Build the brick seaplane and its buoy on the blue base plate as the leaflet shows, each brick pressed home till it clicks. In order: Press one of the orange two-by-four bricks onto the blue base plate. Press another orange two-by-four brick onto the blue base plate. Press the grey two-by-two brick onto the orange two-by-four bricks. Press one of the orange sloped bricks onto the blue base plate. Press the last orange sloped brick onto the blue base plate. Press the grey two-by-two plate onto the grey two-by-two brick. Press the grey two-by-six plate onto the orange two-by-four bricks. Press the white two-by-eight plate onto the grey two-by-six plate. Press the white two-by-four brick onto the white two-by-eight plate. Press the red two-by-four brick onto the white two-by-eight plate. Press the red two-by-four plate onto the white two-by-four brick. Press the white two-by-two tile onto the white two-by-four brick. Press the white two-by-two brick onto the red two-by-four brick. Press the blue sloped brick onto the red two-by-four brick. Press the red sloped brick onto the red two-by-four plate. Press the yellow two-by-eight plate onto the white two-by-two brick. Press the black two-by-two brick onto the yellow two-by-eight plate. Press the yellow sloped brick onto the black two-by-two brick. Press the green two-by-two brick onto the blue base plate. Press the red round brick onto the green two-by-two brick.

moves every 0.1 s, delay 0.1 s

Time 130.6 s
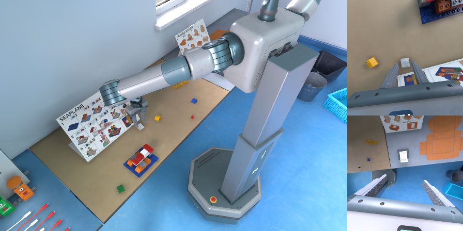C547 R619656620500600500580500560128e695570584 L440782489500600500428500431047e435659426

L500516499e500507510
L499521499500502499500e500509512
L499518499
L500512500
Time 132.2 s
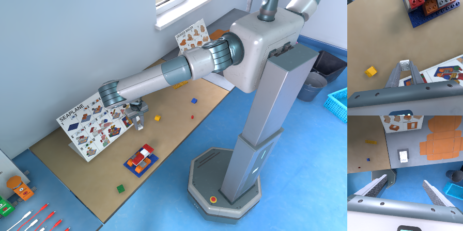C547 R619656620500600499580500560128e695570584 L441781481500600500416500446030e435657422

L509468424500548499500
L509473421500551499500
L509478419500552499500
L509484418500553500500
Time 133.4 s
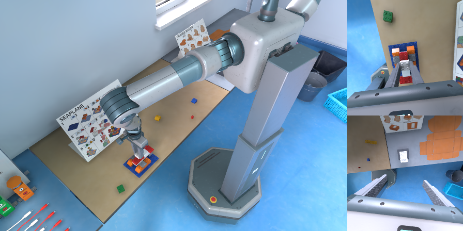C547 R619656620500600500580500560128e694570584 L447772426500600500422500563030e452632382

hold
hold
L502501502
L503503504
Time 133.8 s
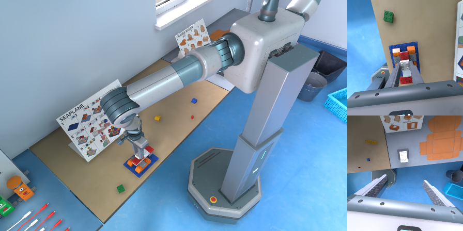C547 R619656620500600500580500560128e694570584 L447772425500600500422500563030e452632382

L504504504
L503504503
L502502502
L500501502
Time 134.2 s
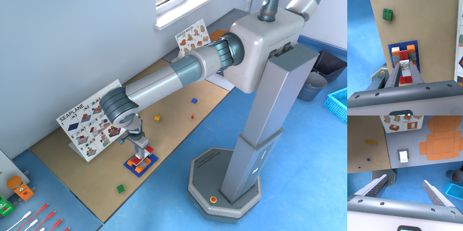C547 R619656620500600500580500560128e694570584 L448774427500600500422500563030e451633383

L501500501
L502500501
L503500499
L503500498
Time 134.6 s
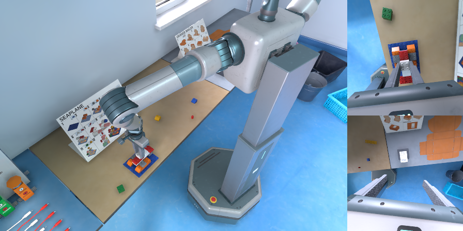C547 R619656620500600500580500560128e694570584 L448774427500600500422500563030e451633384

L502500498
L501501500
L500505500
L500509500
L500510500
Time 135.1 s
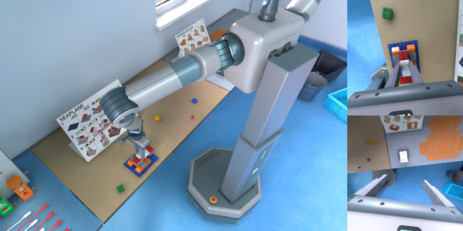C547 R619656620500600500580500560128e694570584 L448774427500600500422500563030e450634384

hold
L500507499501500500500
hold
hold
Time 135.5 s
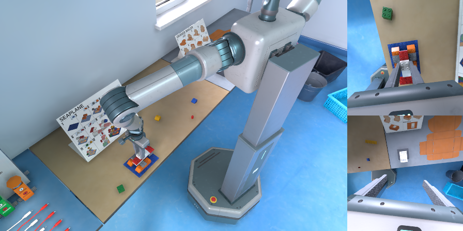C547 R620656620500600499580501560128e694570584 L448775427500600500422500563030e450634384

hold
L500503500
L501500500
hold
L501499500501500500511
hold
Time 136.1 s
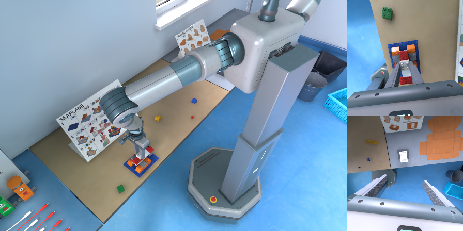C547 R619656620500600500580500560128e694570584 L448775427500600500422500563030e450634384

hold
hold
L501497499
L500487499
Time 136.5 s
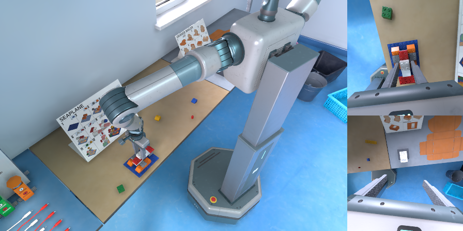C547 R619656620500600500580500560128e694570584 L448775427500600500422500563041e450634384

L502476502
L512475517
L524480534
L537489553
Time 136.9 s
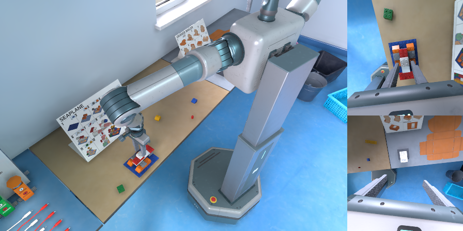C547 R619656619500600500580500560128e694570584 L450768430500600500422500563041e452631381

L544495564500500500506
L548500571e471538550
L551502573500499500500e468541562
L551503573
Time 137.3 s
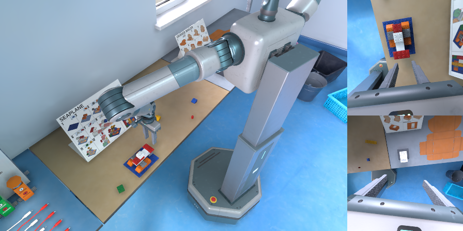C547 R619656620500600500580500560128e694570584 L464767450500600500422500563047e446639390

L551504573
L551505573
L552506574e487551590
L552507573500499500500e494549593
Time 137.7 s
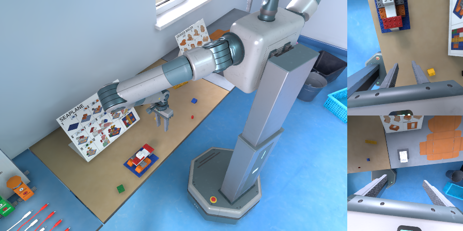C547 R619656620500600500580500560128e694570584 L479769474500600500422500562047e437654414

L552507573e502547595
L552508573e510544594
L552508573e518541593
L552509573e524537590
